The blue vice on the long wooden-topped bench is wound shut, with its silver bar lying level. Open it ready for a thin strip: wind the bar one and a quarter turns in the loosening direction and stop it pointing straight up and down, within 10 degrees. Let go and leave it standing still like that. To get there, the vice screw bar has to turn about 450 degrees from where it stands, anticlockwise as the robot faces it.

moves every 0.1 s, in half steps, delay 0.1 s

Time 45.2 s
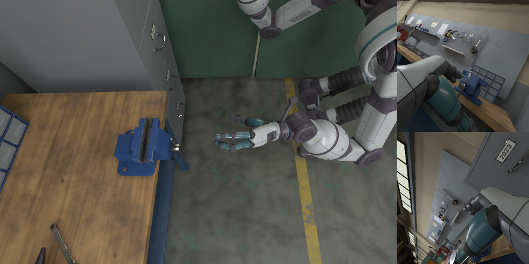C563 R503618438498485401402478505119t521486652i530630654m506630655e576734521 L507678339408517535539547579119t521514652i530370653m506370655e654758343

hold
hold
hold
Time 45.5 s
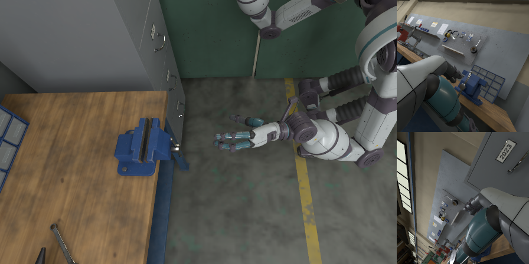C563 R503618438498485401402478505119t521486652i530630654m506630655e576734521 L507678339408517535539547579119t521514652i530370653m506370655e654758343

done
